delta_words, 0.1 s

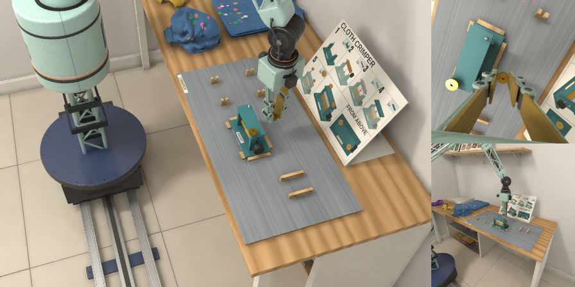R 214 1275 1160, 0 100 0, 82 0 57, 26. Base. Camera 1385, 1 78 63, 100 -2 0

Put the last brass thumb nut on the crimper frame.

R left 6 up 8 away 2 ccw 19 close 26 B500500500
